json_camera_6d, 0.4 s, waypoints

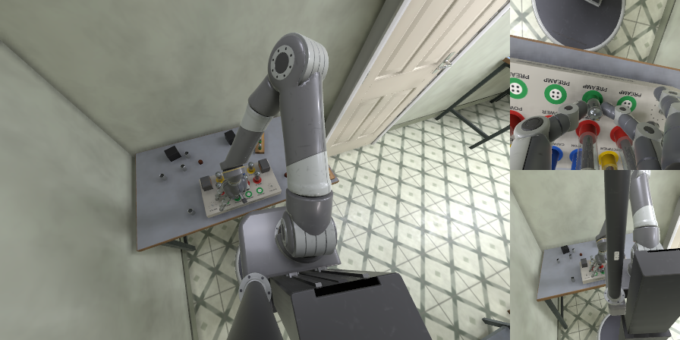R -98 133 887, -5 51 86, -89 37 -27, 17, tips 0 -22 174, 30 96 176, 0 18 178, -30 95 176. Camera 1727, 0 -48 -87
{"arm": {"position": [-0.098, 0.133, 0.887], "rotation": [0.458, 0.777, -0.433, -0.888, 0.373, -0.270], "gripper": 0.017, "thumb": [0.000, -0.022, 0.174], "index": [0.030, 0.096, 0.176], "middle": [0.000, 0.018, 0.178], "ring": [-0.030, 0.095, 0.176]}}

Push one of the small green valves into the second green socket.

{"arm": {"position": [-0.098, 0.101, 0.839], "rotation": [0.455, 0.778, -0.433, -0.889, 0.370, -0.270], "gripper": 0.043, "thumb": [0.000, -0.036, 0.175], "index": [0.030, 0.113, 0.166], "middle": [0.000, 0.030, 0.178], "ring": [-0.030, 0.114, 0.165]}}
